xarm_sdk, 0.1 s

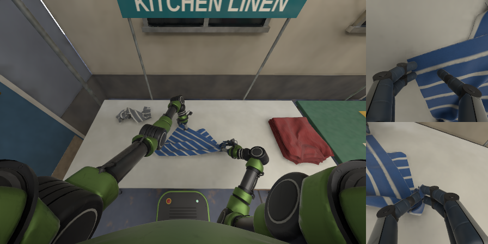R 463 -299 851, 75 11 -66, 33 -91 23, 0, tips 0 -17 142, 12 -5 144, -12 -4 143. L 628 3 810, 3 2 -100, -84 -54 -4, 40, tips 0 29 145, 12 -28 146, -12 -28 146. Base. Head 0 55. Camera 106 -1 1620, 57 0 -82, 0 -100 0
right.set_servo_cartesian([462.6, -298.8, 851.3, 160.6, -45.9, 34.2])
right.set_gripper_position(0)
right.move_thumb(0.0, -16.7, 141.8)
right.move_index(11.5, -4.5, 143.6)
right.move_middle(-11.5, -3.7, 143.4)
left.set_servo_cartesian([628.0, 3.0, 810.3, -177.8, 0.2, -57.1])
left.set_gripper_position(269)
left.move_thumb(0.0, 29.1, 145.5)
left.move_index(11.5, -27.9, 146.4)
left.move_middle(-11.5, -27.9, 146.4)
base.move(0.0, 0.0, 0.0)
head.move(0.0, 55.0)

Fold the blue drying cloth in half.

right.set_servo_cartesian([462.7, -298.8, 851.2, 160.5, -45.9, 34.3])
right.move_thumb(0.0, 6.1, 130.1)
right.move_index(11.5, -23.3, 131.5)
right.move_middle(-11.5, -21.9, 132.0)
left.set_servo_cartesian([628.5, 2.2, 797.2, -177.7, 0.1, -57.1])
left.move_thumb(0.0, 29.0, 145.5)
left.move_index(11.5, -27.9, 146.2)
left.move_middle(-11.5, -27.7, 146.4)
base.move(0.0, -0.1, 0.0)
head.move(0.0, 54.8)
